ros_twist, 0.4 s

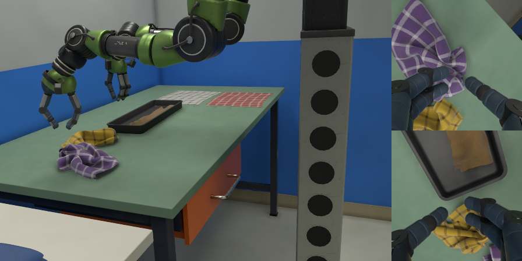R 603 -179 944, 9 0 -100, -92 38 -9, 21, tips 0 -20 145, 12 18 146, -12 18 146. L 583 191 941, 9 0 -100, 88 47 8, 20, tips 0 19 145, 12 -18 146, -12 -18 147. Base. Camera -79 1076 1204, 28 -92 -28, -96 -28 -5

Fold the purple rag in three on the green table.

right_twist: {linear: {x: 0.000, y: -0.003, z: -0.001}, angular: {x: 0.00, y: 0.00, z: 0.00}}
right_gripper: {position: 0.021}
right_thumb: {thumb_x: 0.000, thumb_y: 0.000, thumb_z: 0.000}
right_index: {index_x: 0.000, index_y: 0.000, index_z: 0.000}
right_middle: {middle_x: 0.000, middle_y: 0.000, middle_z: 0.000}
left_twist: {linear: {x: 0.000, y: -0.003, z: 0.001}, angular: {x: 0.00, y: 0.00, z: 0.00}}
left_gripper: {position: 0.020}
left_thumb: {thumb_x: 0.000, thumb_y: 0.000, thumb_z: 0.000}
left_index: {index_x: 0.000, index_y: 0.000, index_z: 0.000}
left_middle: {middle_x: 0.000, middle_y: 0.000, middle_z: 0.000}
cmd_vel: {linear: {x: -0.002, y: 0.044}, angular: {z: 0.023}}
